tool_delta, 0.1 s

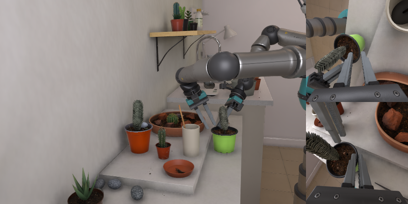R 272 392 1123, -58 72 -38, -13 38 92, 6. L 219 367 1067, 45 89 2, -89 45 -3, 21. Camera 452, -1 24 97, 100 4 0

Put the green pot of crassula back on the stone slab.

R498500501500499500499 L501503505500500500500
